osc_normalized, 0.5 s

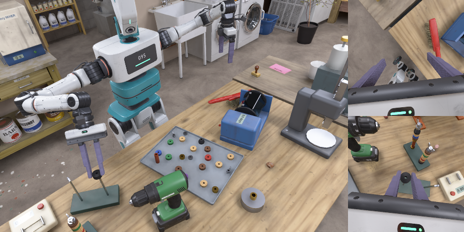R 486 -521 180, 48 -31 -82, -54 -84 0, 31. L 387 399 230, 0 0 -100, 83 -56 0, 128. Base. Camera 1075 -649 832, -58 51 -64, 71 70 -9

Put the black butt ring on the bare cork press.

[-0.031, 0.018, -0.073, 0.000, 0.000, 0.000, 0.58, 0.000, 0.000, 0.000, 0.000, 0.000, 0.000, -1.00, 0.000, 0.000, 0.000]
